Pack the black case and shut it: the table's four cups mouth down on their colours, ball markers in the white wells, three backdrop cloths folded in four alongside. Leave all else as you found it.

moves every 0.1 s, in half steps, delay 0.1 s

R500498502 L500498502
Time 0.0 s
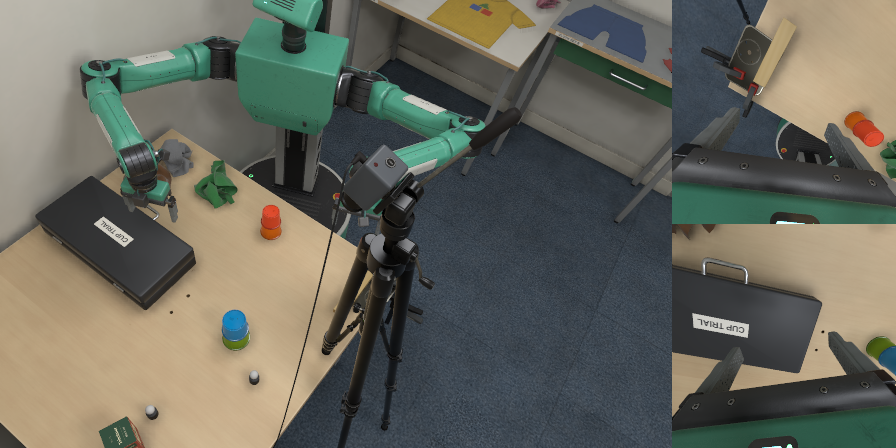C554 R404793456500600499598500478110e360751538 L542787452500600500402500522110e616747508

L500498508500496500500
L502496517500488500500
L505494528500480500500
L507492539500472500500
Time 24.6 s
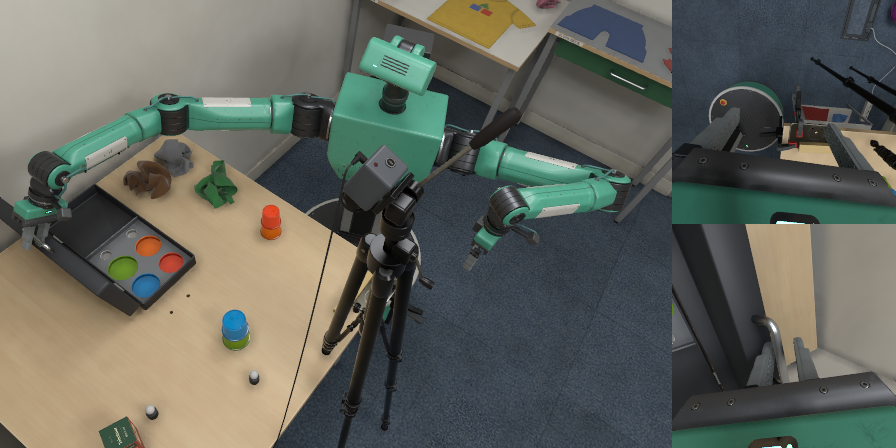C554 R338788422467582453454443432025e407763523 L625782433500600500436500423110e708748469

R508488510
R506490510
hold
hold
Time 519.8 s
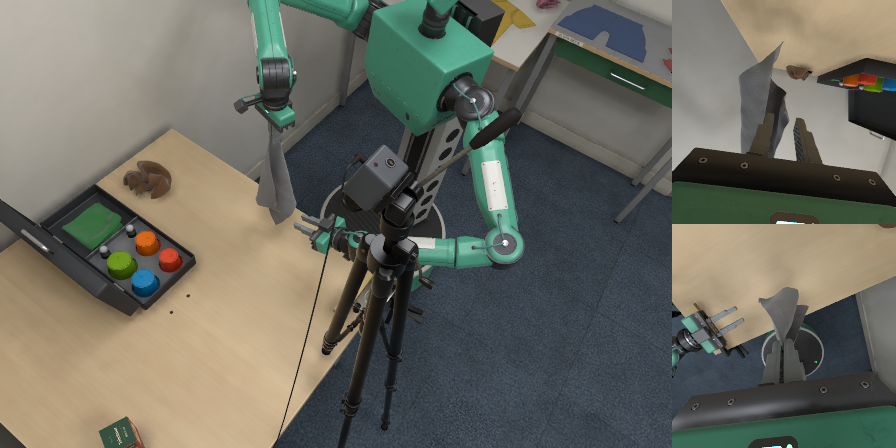C554 R483751493500600500435500576002e471691586 L503807469421528555443501418026e636768430

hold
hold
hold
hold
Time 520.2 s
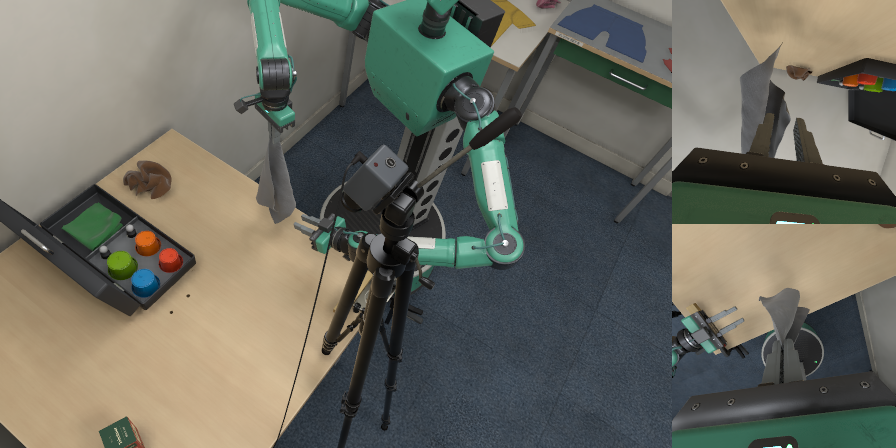C554 R483751493500600500435500576002e471691586 L503807469421528555443501418026e636768430

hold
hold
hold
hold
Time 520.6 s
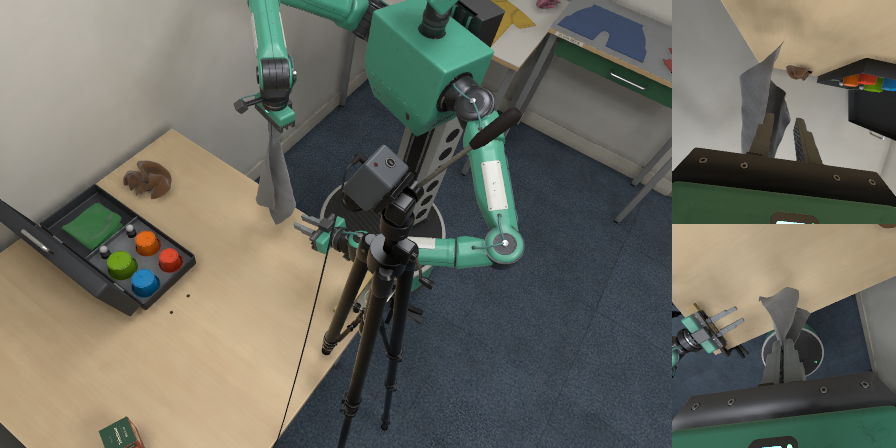C554 R483751493500600500435500576002e471691586 L503807469421528555443501418026e636768430

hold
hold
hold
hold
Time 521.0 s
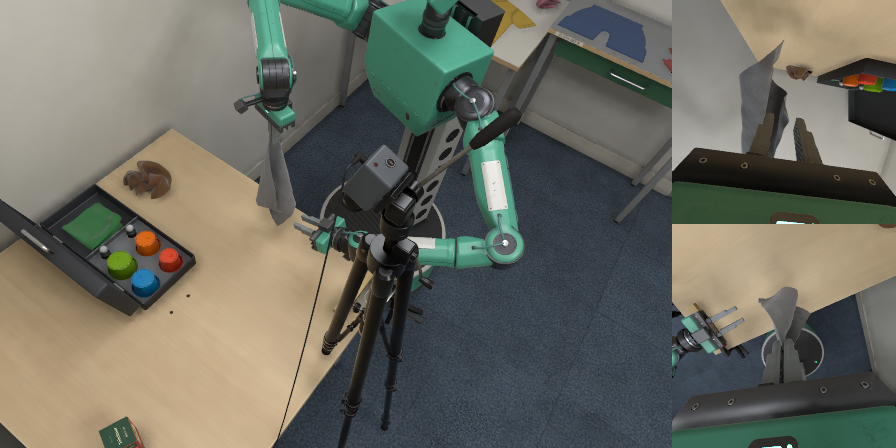C554 R483751493500600500435500576002e471691586 L503807469421528555443501418026e636768430

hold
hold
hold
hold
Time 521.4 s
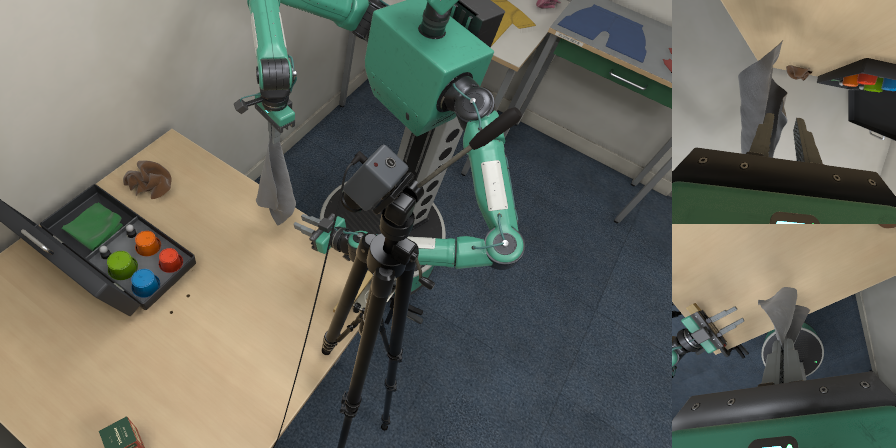C554 R483751493500600500435500576002e471691586 L503807469421528555443501418026e636768430

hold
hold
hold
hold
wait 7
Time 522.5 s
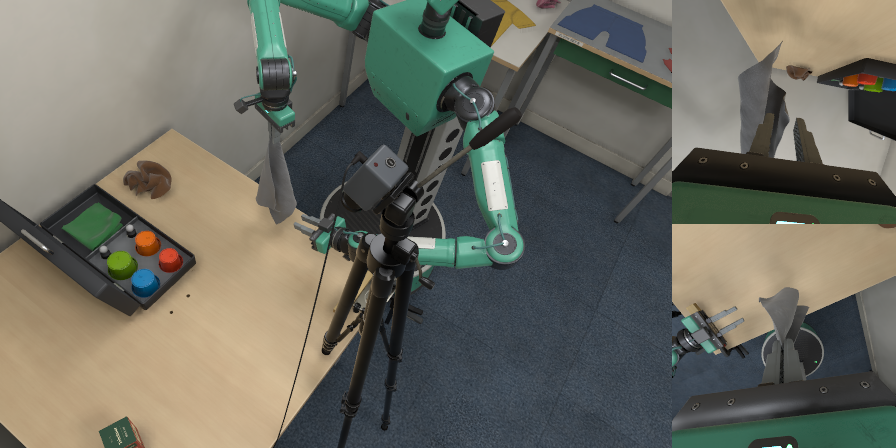C554 R483751493500600500435500576002e471691586 L503807469421528555443501418026e636768430

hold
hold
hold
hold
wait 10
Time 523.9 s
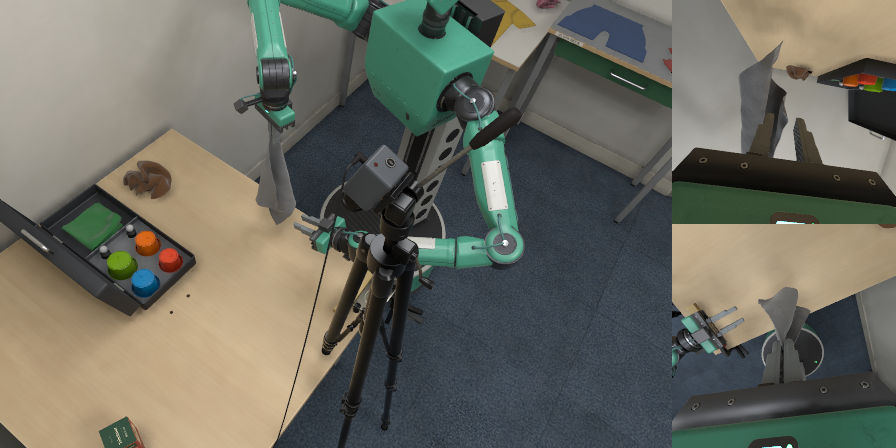C554 R483751493500600500435500576002e471691586 L503807469421528555443501418026e636768430

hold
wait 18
L495496505506502500500
L487496509516502496500
L481498512523502491500
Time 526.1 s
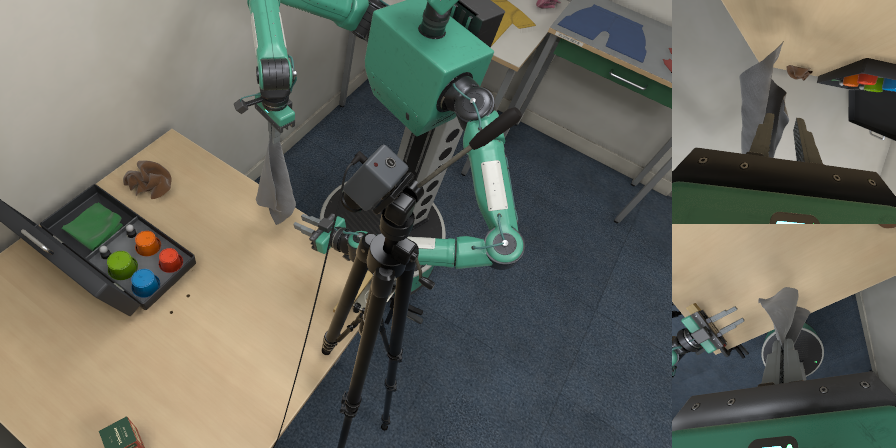C554 R483751493500600500435500576002e471691586 L502807469422526557442504418026e635770431

R500498502500502500500 L476498513527502490500
L474496514532502489500
L475496516532500489500e464516503
L476496515532500489500
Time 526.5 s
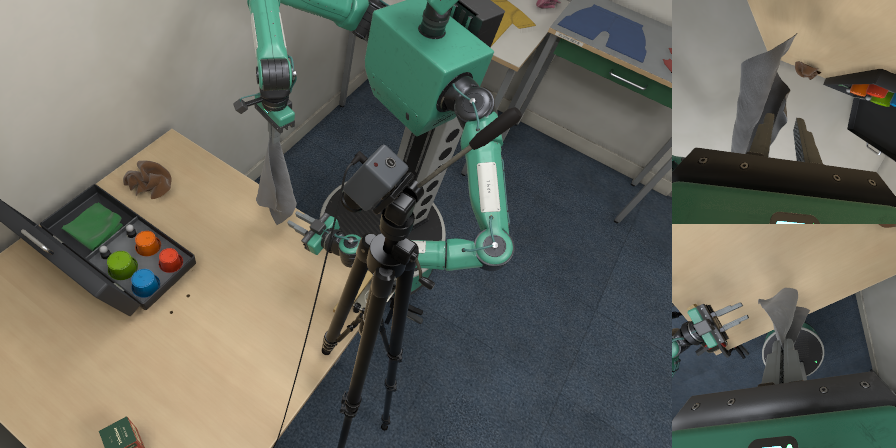C554 R483751493500600500436500577002e471691586 L497807472424520563442525422026e628773431

L476496513530502489500
R501498504 L481496512525502490500
L485496511518502492500
L492496508511500497500
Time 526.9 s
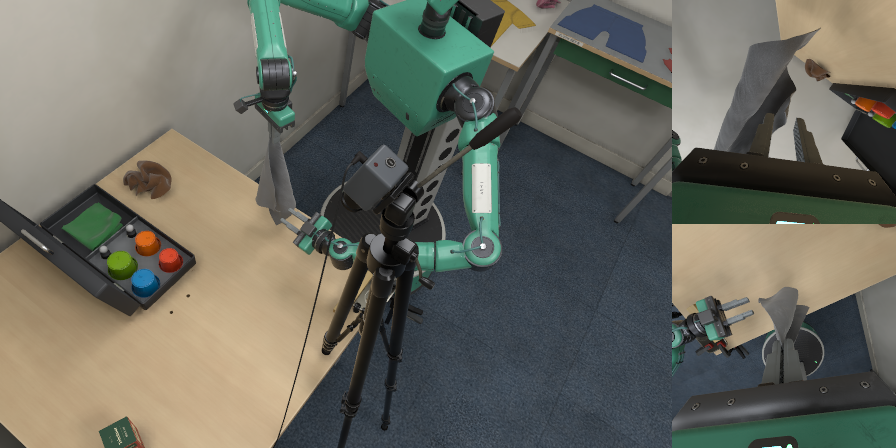C554 R483751493500600500436500577002e471691586 L492806474426512567444544430026e623776432

L497498503
hold
hold
hold
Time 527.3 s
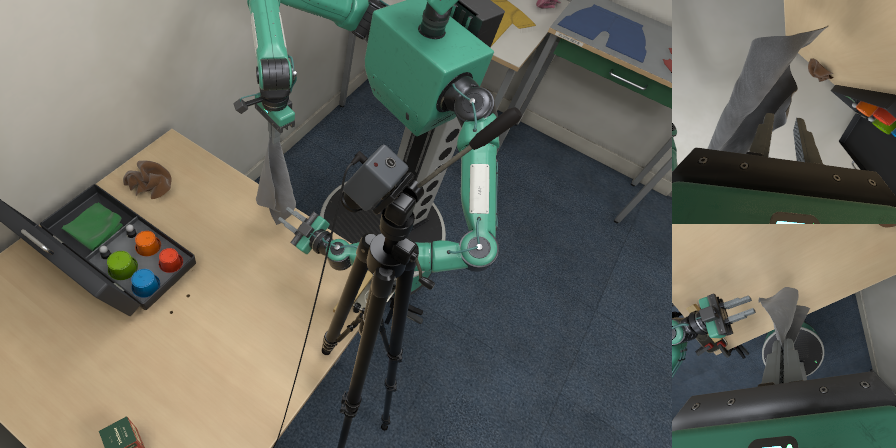C554 R483751493500600500436500577002e471691586 L492806474426511567444547431026e623776433

hold
hold
hold
L496498507
L491498510
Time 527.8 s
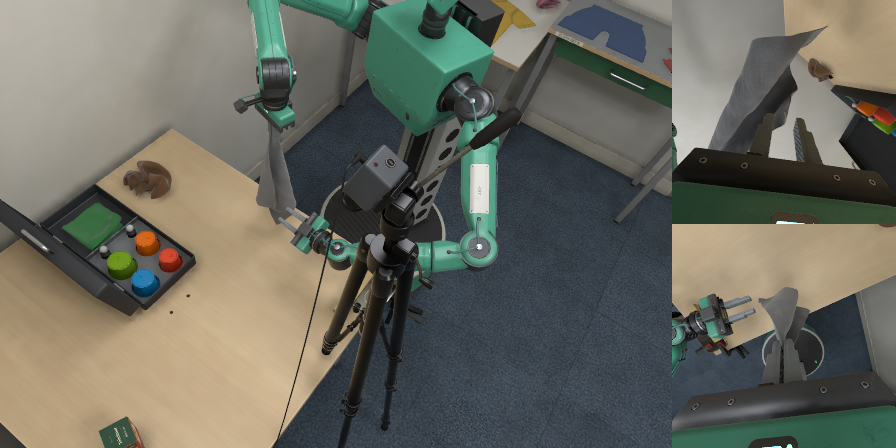C554 R483751493500600500436500577002e471691586 L492806474426511567444547431026e622777433

L488500514
L486502515
L483502516
L483500518500500500497
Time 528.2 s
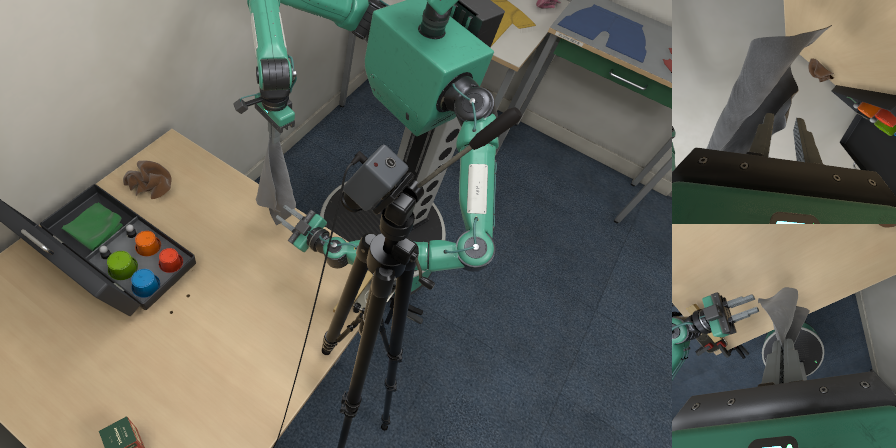C554 R483751493500600500436500577002e471691586 L489807476426511567444546431026e619778433

L485500517
L491500512
hold
L499498504
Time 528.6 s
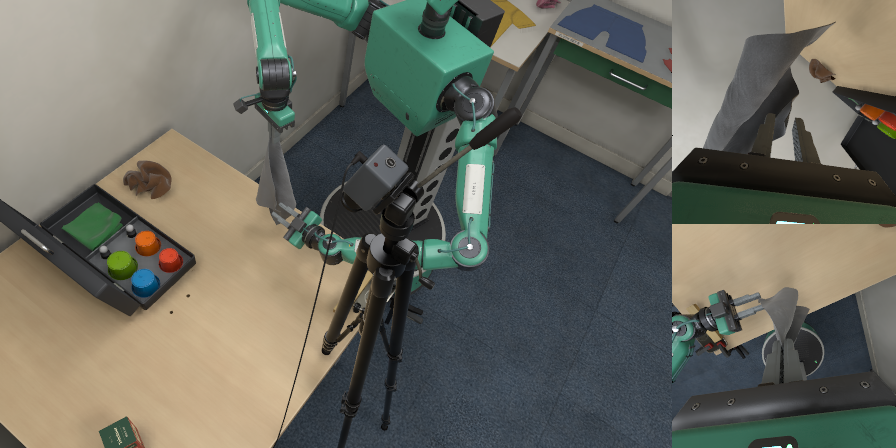C554 R483751493500600500436500577002e471691586 L486807479426511567444547431023e617779434

hold
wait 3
L501498502500500500477
hold
hold
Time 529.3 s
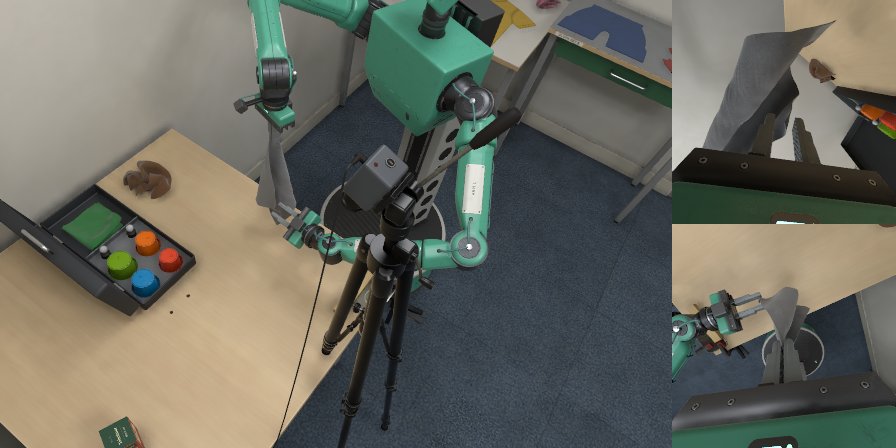C554 R483751493500600500436500577002e471691586 L486807479426511567444547431005e617779434

hold
hold
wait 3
R502500507 L498496500492502500500
R505504512500498500500 L496492499482504499500
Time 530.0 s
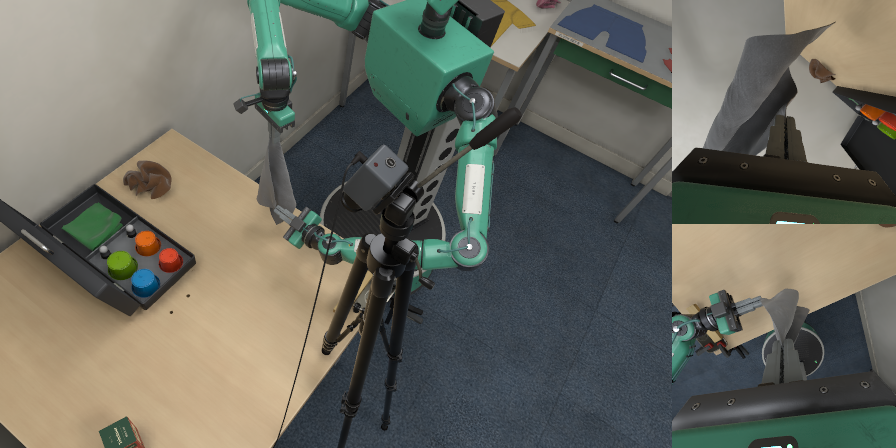C554 R483751493500600500436500577002e471691586 L486807479427511567444547431002e617778433

R508506516 L493488496473506499500
R509508521500496500500 L493486494469508499500
R507508520 L492484490465508499500
R509508521500496500500 L492484490465508499500
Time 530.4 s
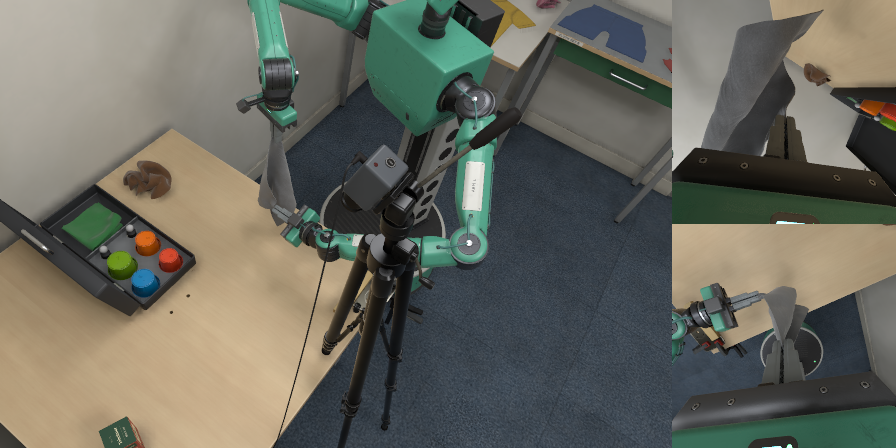C554 R485753496500600500434500575002e470691589 L485805477430524567441533426002e613768430

R509508521 L492486490465508499500
R509508521500496500500 L492486490465508499500
R509508521 L492484490465508499500e469432490
R509508521500498500500 L492484490465508499500e471434493
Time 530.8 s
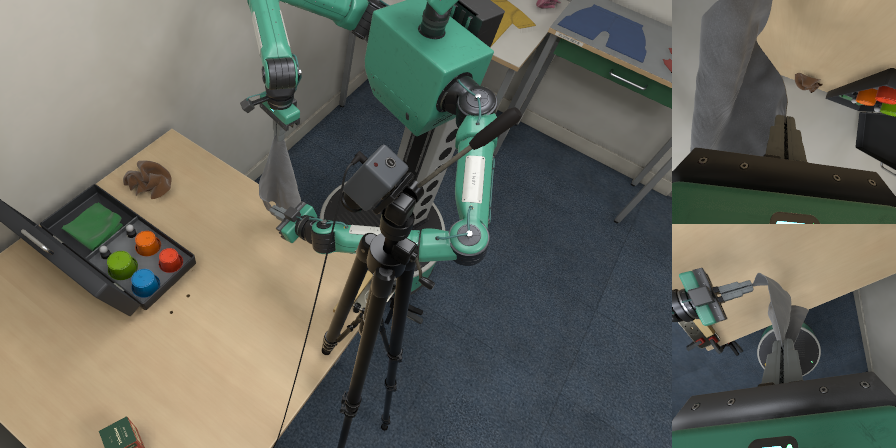C554 R486755500500600500432500574002e468691591 L483803475433540563437514424002e609756428

R509508521500496500500 L492484492463508499500e474438496
R509510521 L492486492464508497500
R509510521500496500500 L492482492466508498500
R507510520 L492482492465508499500
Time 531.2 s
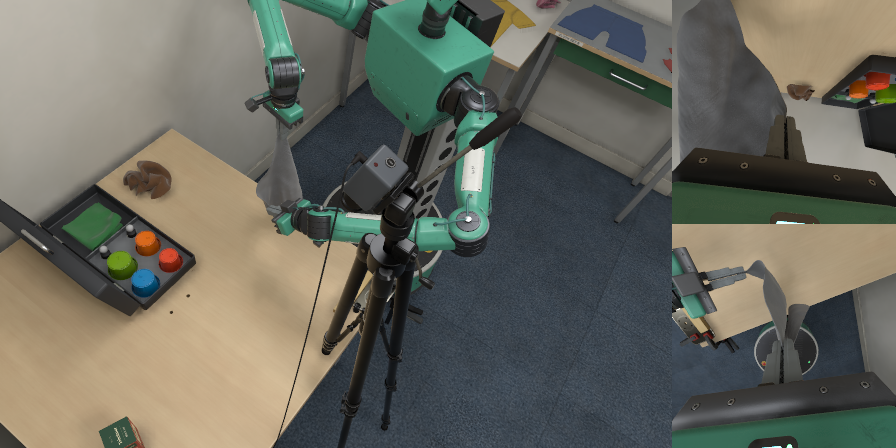C554 R488757503500600500431500572002e467692594 L481800472437556554433495426002e604743427

R508510518500498500500 L491484494468512498500
R510510519500496500500 L489482493470516495500
R510512517 L489482493473520493500
R510512517500496500500 L490482498473522491500
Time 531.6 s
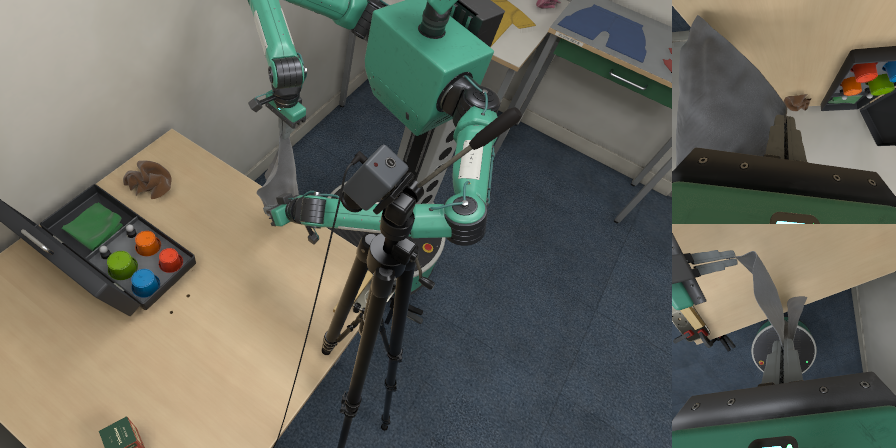C554 R490760507500600500429500570002e466692596 L479797470443568546426481436002e598733428

R508512516500496500500 L490482498476524490500
R508512516500496500500 L490480500476524490500
R510514517500496500500 L490480500476524490500
R511514515498494500500 L490480500473524491500e449466522
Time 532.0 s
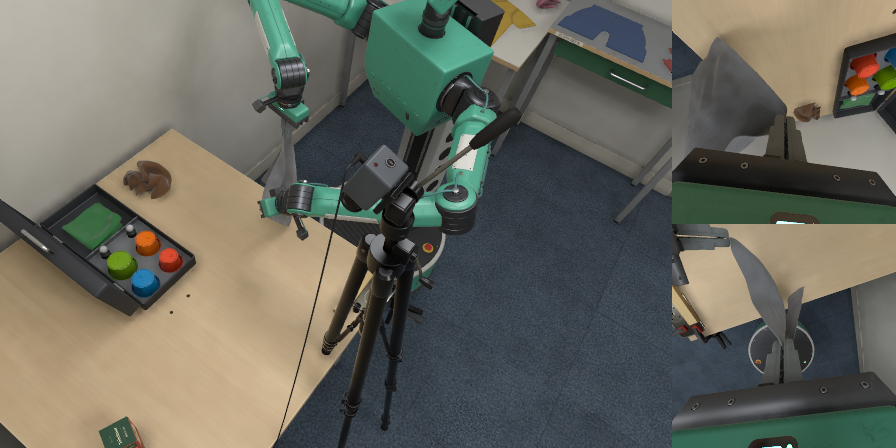C554 R492763510500600501427500568002e465693598 L477793469455580541415477453002e590727431

R509514515 L488480499475524492500e453466523
R509514515500496500500 L488480499476524490500
R511514515500496500500 L490480500476524490500
R509514513500494500500 L489480501475524492500
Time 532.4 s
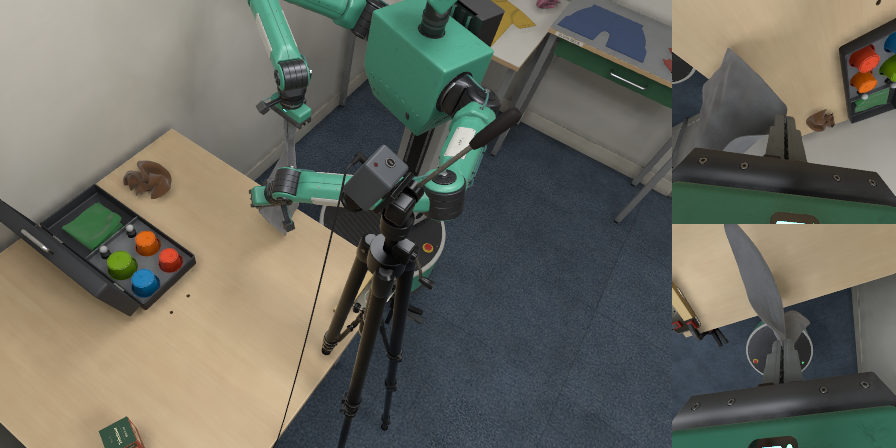C554 R493766512500600500425500566002e464694599 L474789468468589533407476473002e581720436

R509514513 L489482501475526492500
R509516513500496500500 L491484504478526490500
R509516513500496500500 L493486504482528491500
R509516513500496500500 L494486507485530494500
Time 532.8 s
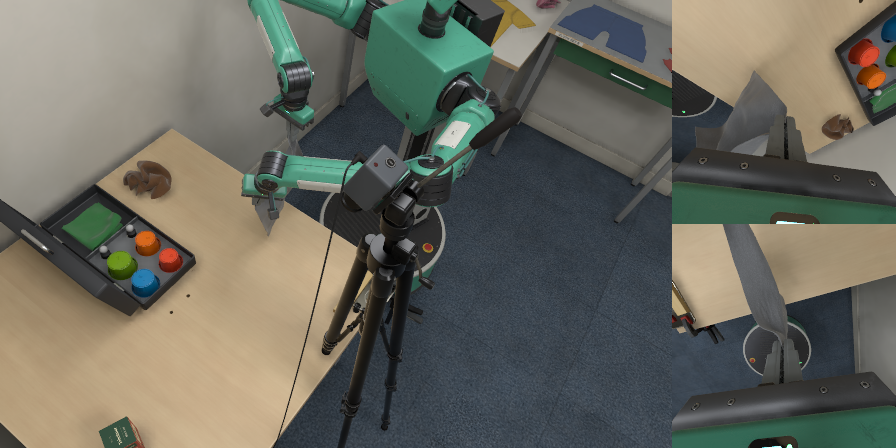C554 R495770515500600500422500563002e463695600 L472786469479595523402480495002e573716441

R510516511500496500500 L494488507485532494500
R510518509500496500500 L494488507485532494500
R510518509500496500500 L494488509485532492500
R510518509500496500500 L494488509485532492500
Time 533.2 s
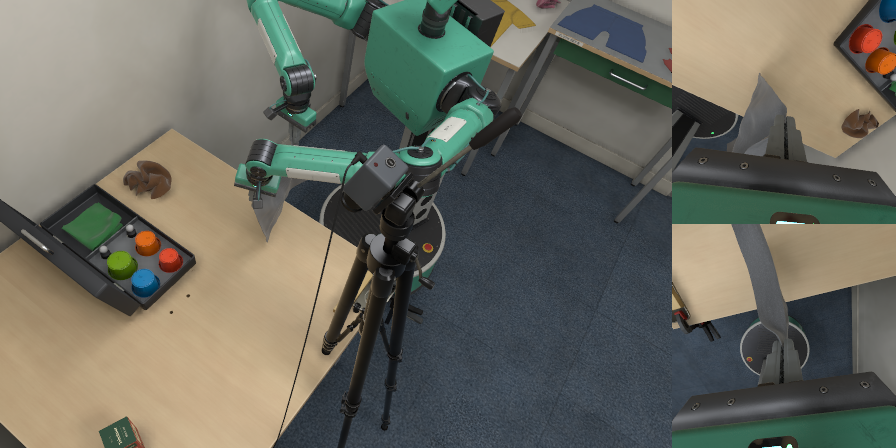C554 R497774516500600500421500561002e462697600 L470784470488598516403485519002e567715446

R508518508500496500500 L494488509485532492500
R508518508500496500500 L494488509485532494500
R510518509500496500500 L494488507485532494500
R510516509500496500500 L494488507485530494500e470490530
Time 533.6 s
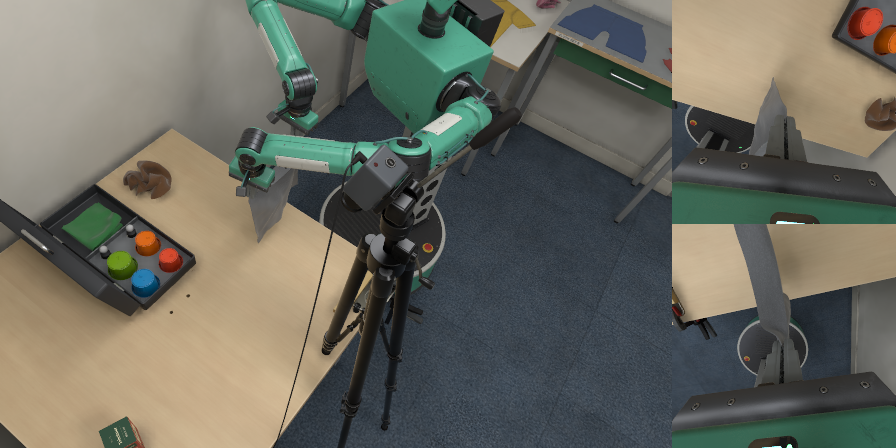C554 R498778518500600500419500559002e462699600 L469782471496600508410493542002e561713451

R509514506500496500500 L496490507487526495500e472490528
R507510506e501502496 L497492505491520496500
L500494502495510497500
R502500500
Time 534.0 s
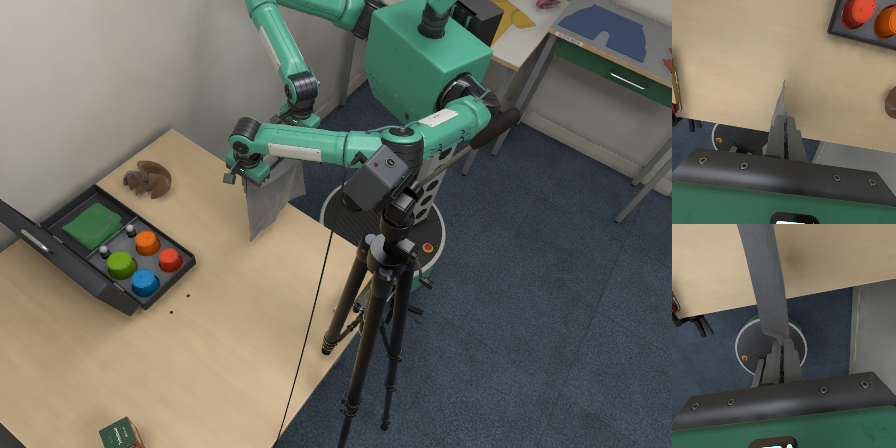C554 R499781519500600500418500557002e462699599 L467780472500600500418500557002e558711455

hold
hold
hold
hold
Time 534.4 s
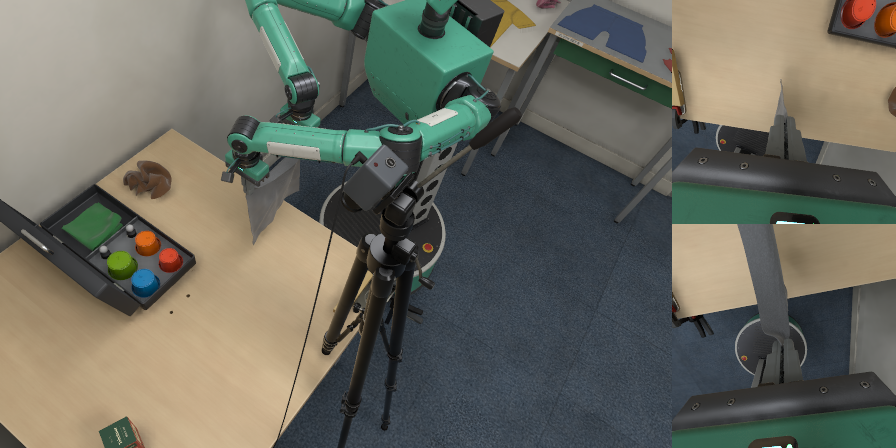C554 R499781519500600500418500557002e462699599 L467780472501600500418501557002e558711455

hold
R504498501 L504498501
hold
hold
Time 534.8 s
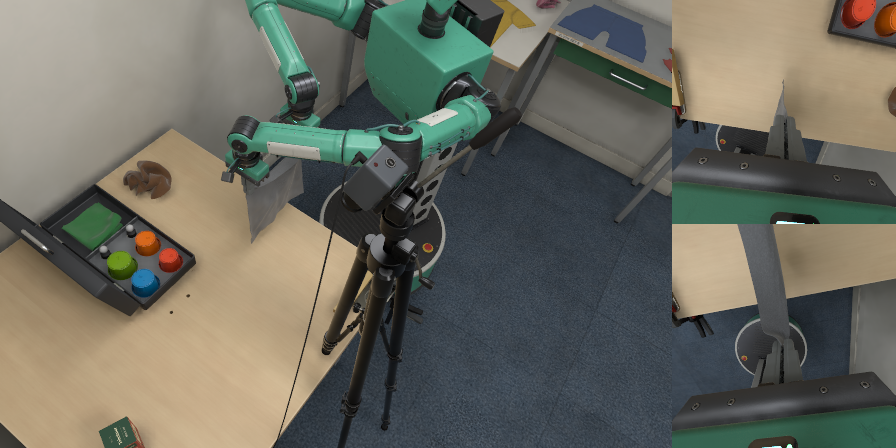C554 R499781519500600500418500557002e462699599 L467780472501600500418501557002e558711455

hold
hold
hold
hold
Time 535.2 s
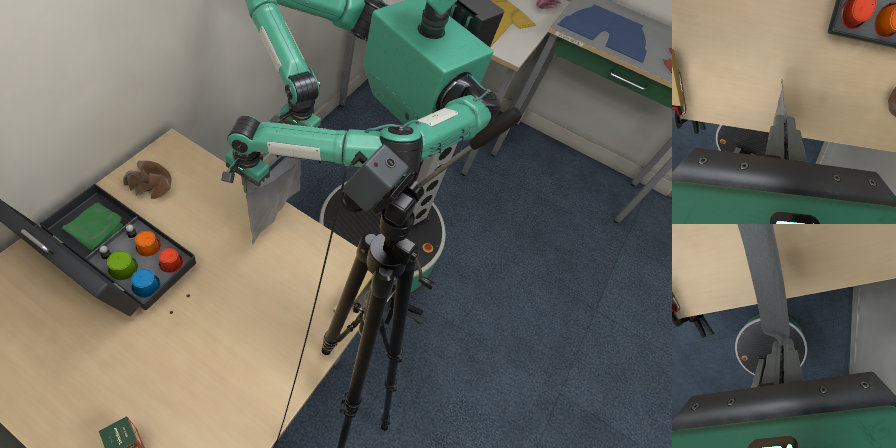C554 R500781519500600500418500557002e462699599 L467780472501600500418501557002e558711455

hold
hold
hold
hold
hold
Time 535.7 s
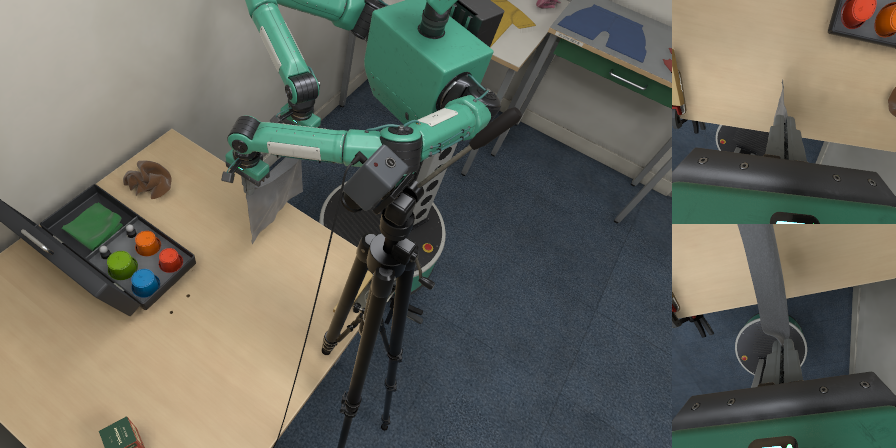C554 R500781519500600500418500557002e462699599 L467780472501600500418501557002e558711455

hold
hold
hold
R503498503
R505498505
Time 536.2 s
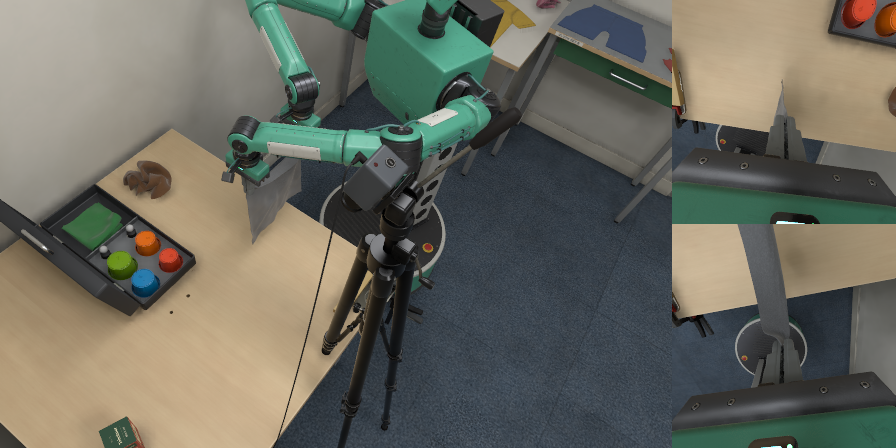C554 R500781519500600500418500557002e462699599 L467780472501600500418501557002e558711455

R506498508
R508498510
R508498510
R508498510
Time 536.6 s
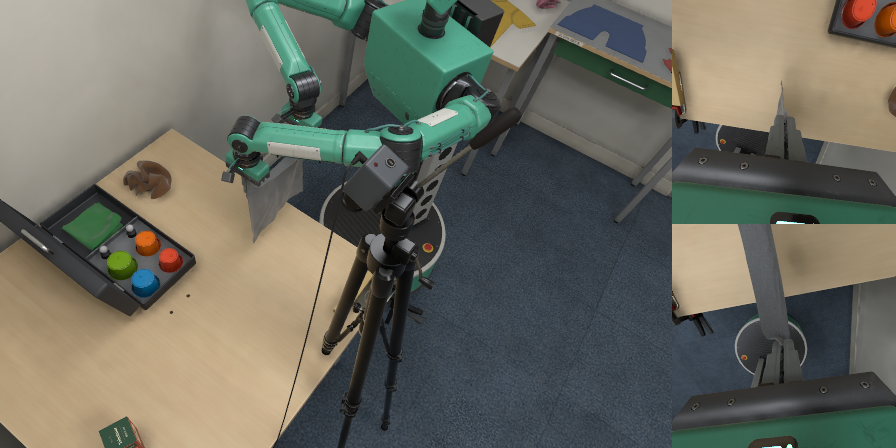C554 R501781520500600500418500557002e462699600 L467780472501600500418501557002e558711455

R508498510
R508498510
R510498511
R500498498
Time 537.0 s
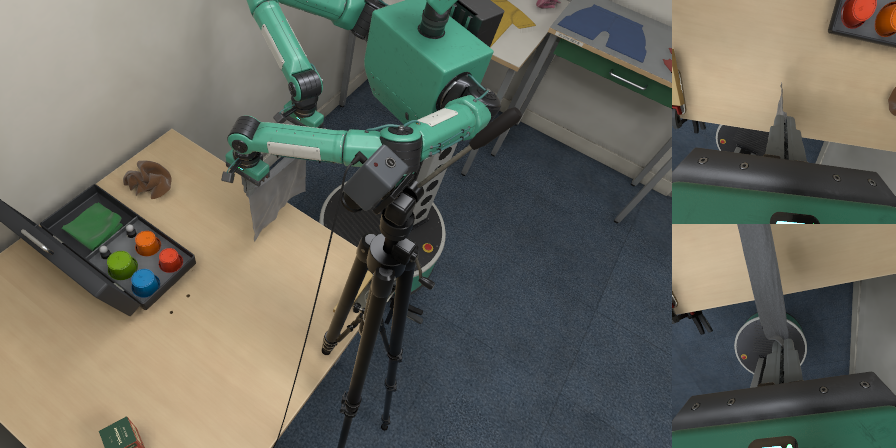C554 R502781522500600500418500557002e462698601 L467780472501600500418501557002e558711454

hold
hold
hold
hold
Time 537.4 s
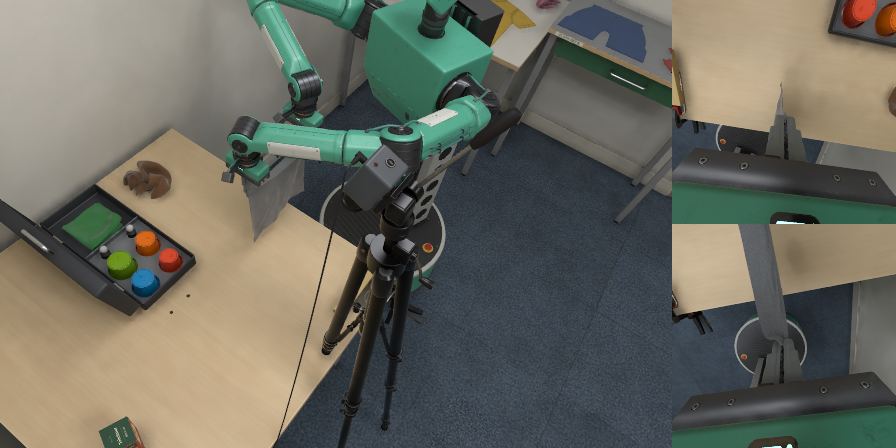C554 R501781521500600500418500557002e462698601 L467780472501600500418501557002e558711454

hold
hold
hold
hold
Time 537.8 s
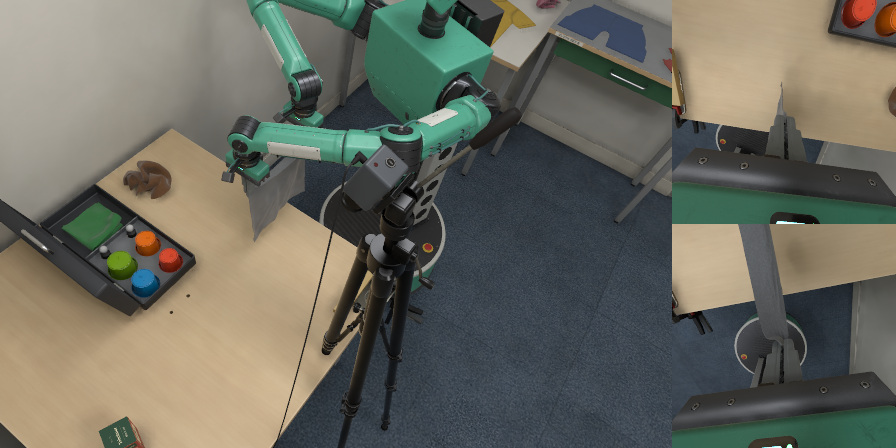C554 R501781521500600500418500557002e462698601 L467780472501600500418501557002e558711455

hold
hold
hold
hold
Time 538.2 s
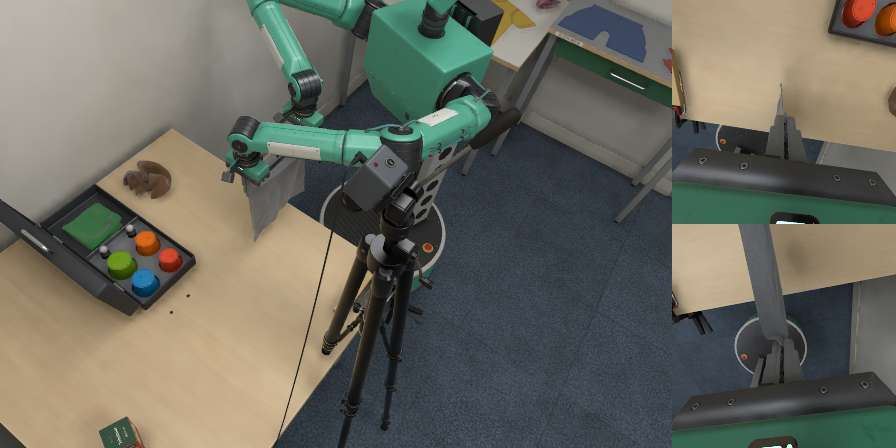C554 R501781521500600500418500557002e462698601 L467780472501600500418501557002e558711455

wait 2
R503500503
R505500505
R506500508
R506498510
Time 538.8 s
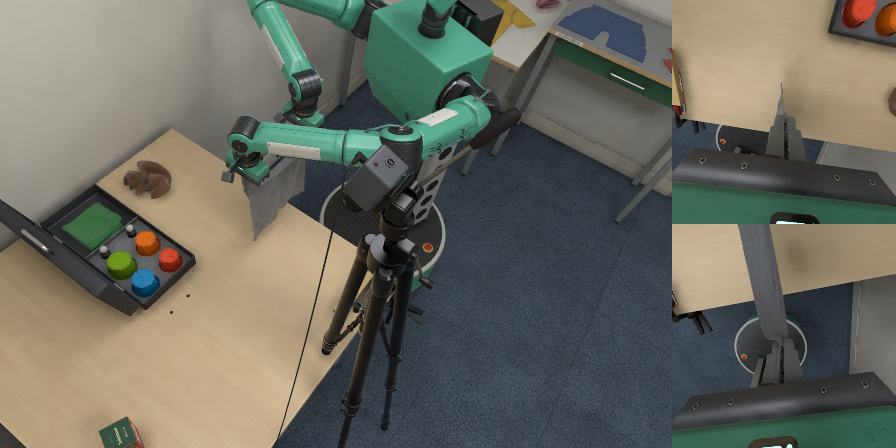C554 R502781522500600500418500557002e462698601 L467780472501600500418501557002e558711454

R508498510
R508498510500500500500
R508498508 L502498500
R506498508
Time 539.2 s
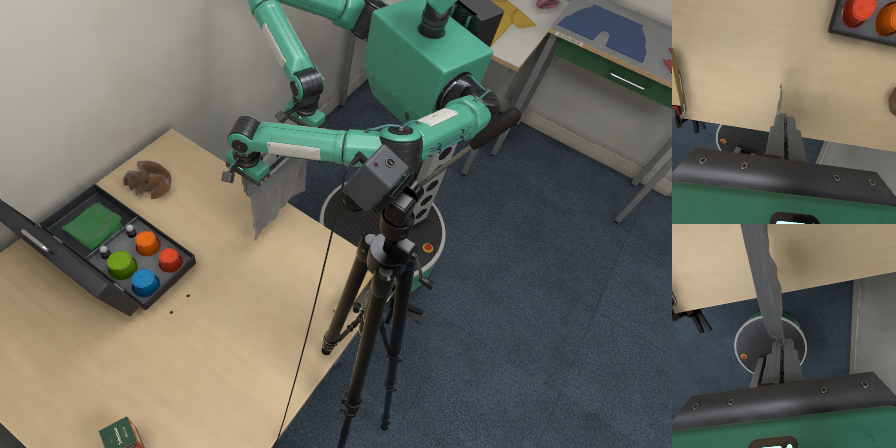C554 R503781523500600500418500557002e461698602 L468780472501600500418501557002e558711454

R506500508
R508500510
R508500510
R508498510
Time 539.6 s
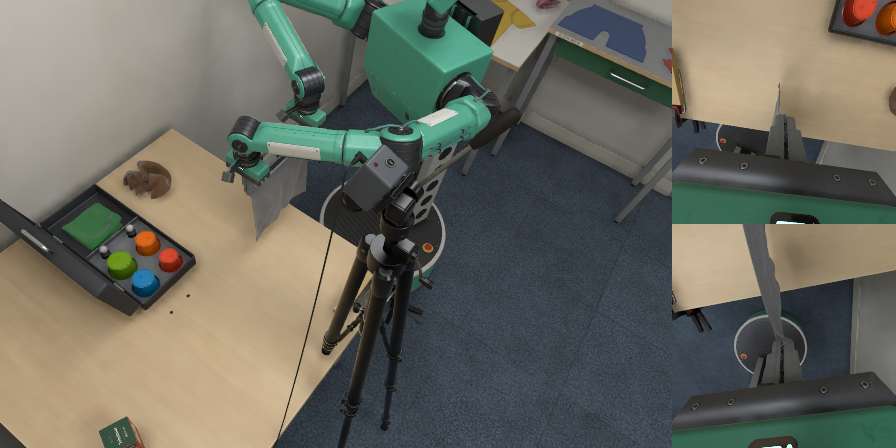C554 R503781524499600499418500557002e461698603 L468780472501600500418501557002e558711454

R502498500 L502498500500500500500
hold
hold
R503498503500500500500
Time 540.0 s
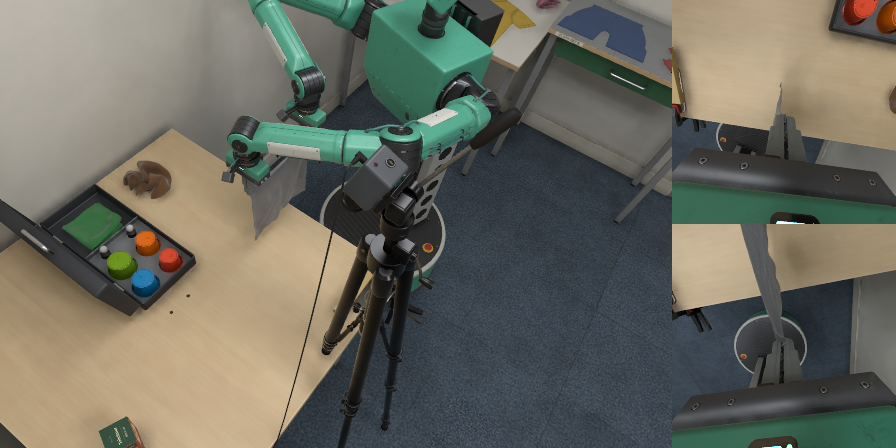C554 R503781524500600499418500557002e461698602 L468780472502600501418501557002e558711454

R503498503
hold
hold
hold
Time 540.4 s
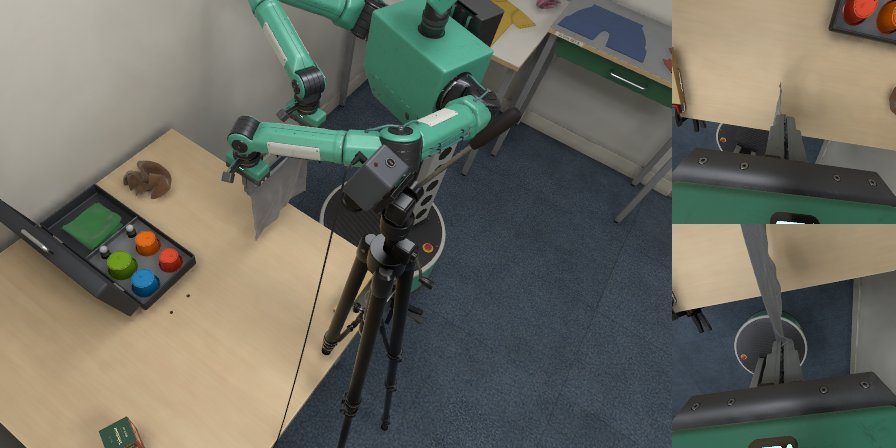C554 R503781524499600499418500557002e461698603 L468780472502600501418501557002e558711454

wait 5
R501510502502500499500 L499508498498500501500
R500522500 L495522497497500503500
R508534494 L500532490
R520538486502498499500 L513536483
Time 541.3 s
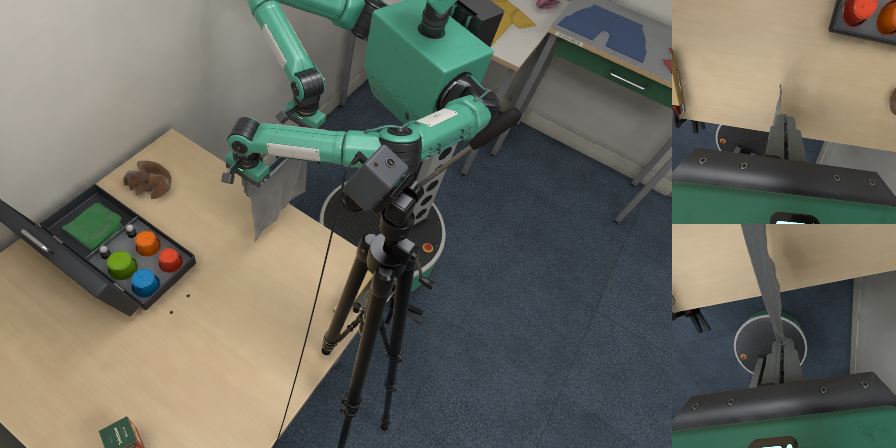C554 R503784524500600500418500557002e461700601 L467783472500600500418500557002e558713454

R531536483 L526536478
R538532481 L535534474
R543532478 L540532473
R543530478 L538528472
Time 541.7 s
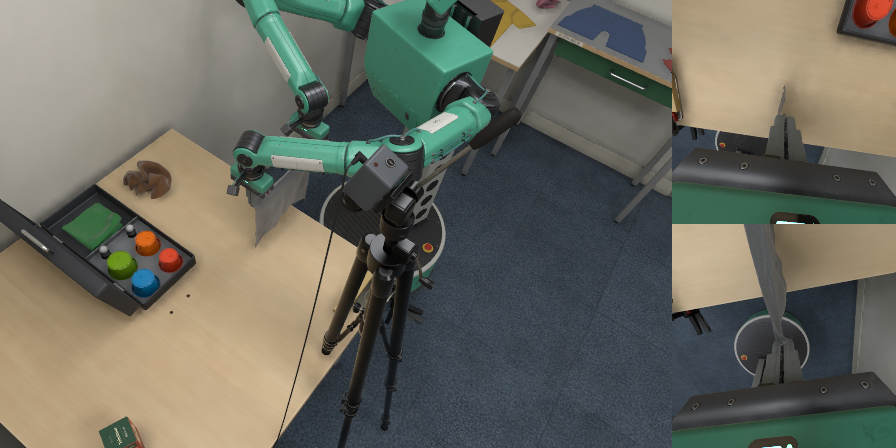C554 R508791519500600500418500557002e463704591 L472791468500600500418500557002e563715449

R540530479 L538528472
R540530479 L538530472
R541530477 L538530472
R543530478 L538530472e528508480
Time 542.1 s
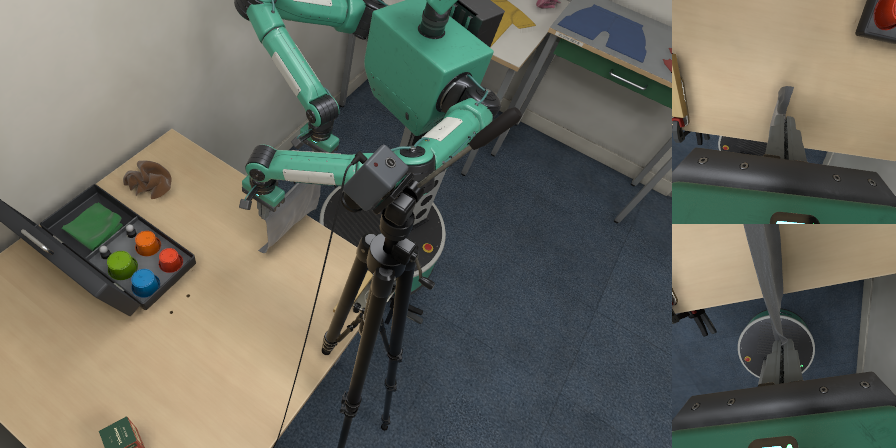C554 R516798514500600500418500557002e466707581 L480797463500600500418500557002e569718444

R540530479 L538528472
R540530479 L538528472
R540530479e524520454 L538530472498500501500
R543530478 L538530472
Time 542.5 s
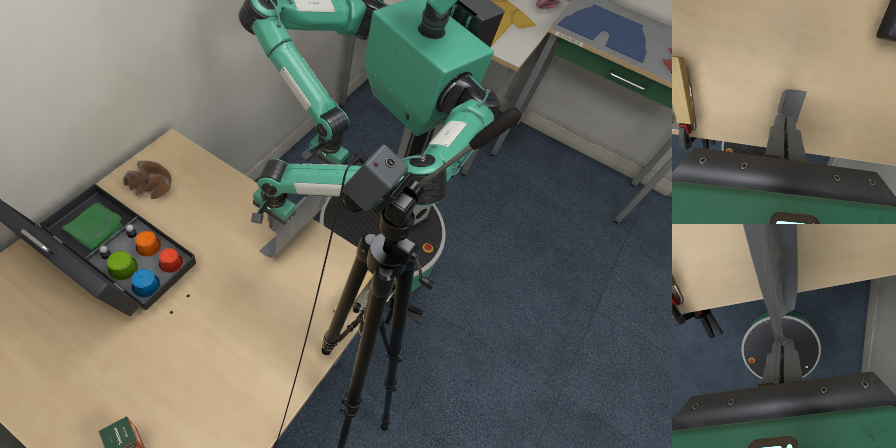C554 R524804509500600501418500557002e470711572 L488804457500600500418500557002e575719439

R543528478 L538528472
R542528480 L537526474
R540528479 L538526472
R543528478 L538526470
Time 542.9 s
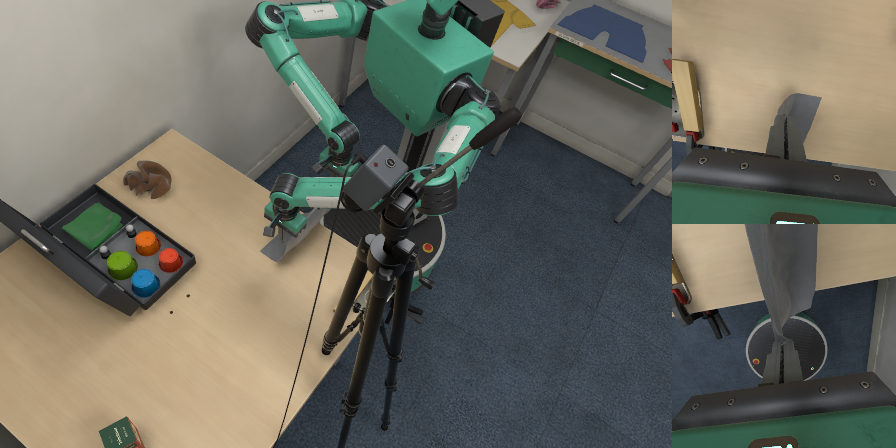C554 R532810503500600501418500557002e476715563 L495810452500600500418500557002e582722435

R543526478 L538526472e528508486
R543526478 L540526473
R543526478 L540524473
R545526478 L540524473
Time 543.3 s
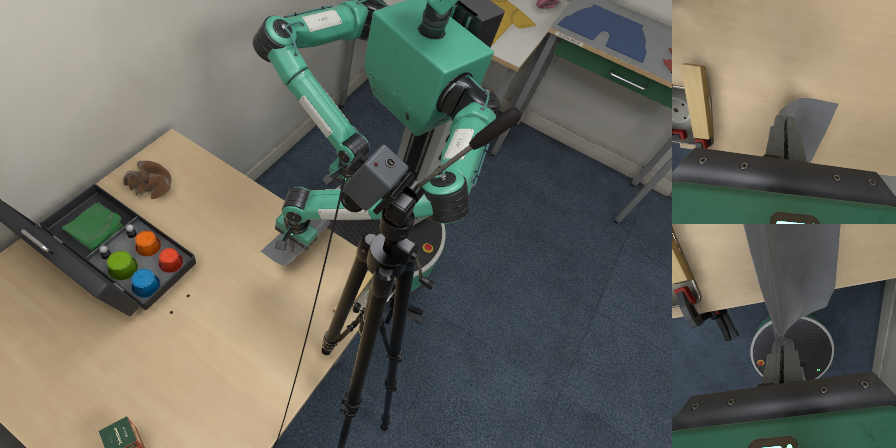C554 R540816498500600501418500557002e482720555 L503816446500600500418500557002e589724432

R543526478 L538524470
R540526479 L538524472
R535522484 L533522477
R528514488 L523514483
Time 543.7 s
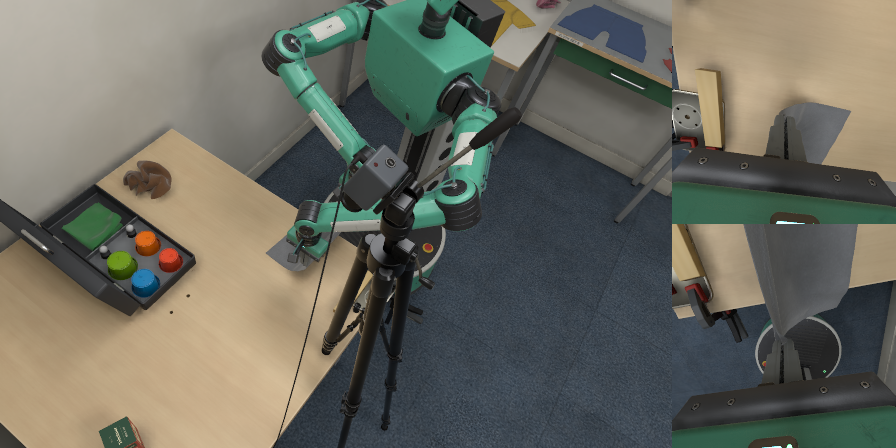C554 R547822492500600501418500557002e488725549 L511821440500600500418500557002e596726430

R517508496 L511506490
L503500497
hold
hold
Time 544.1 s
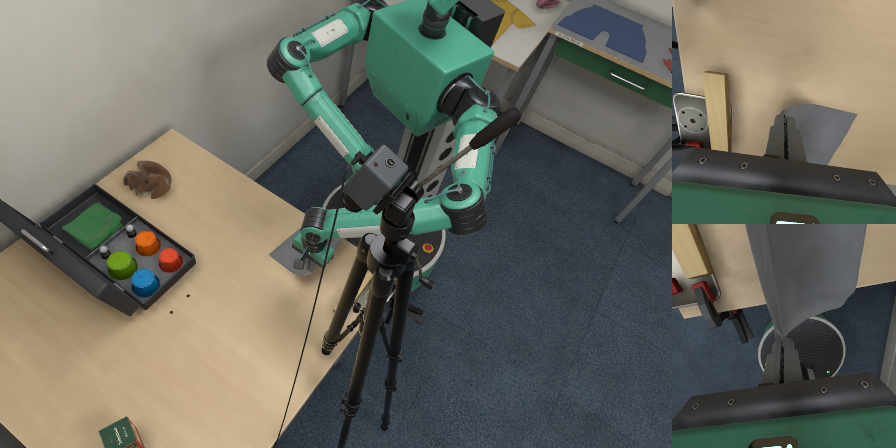C554 R550823491500600500418500557002e490726547 L514823439500600500418500557002e597727429

hold
hold
R503498505 L501496496500498502500
R501498502500498498500 L503496495
R501498502500496498500 L506496491498496501500
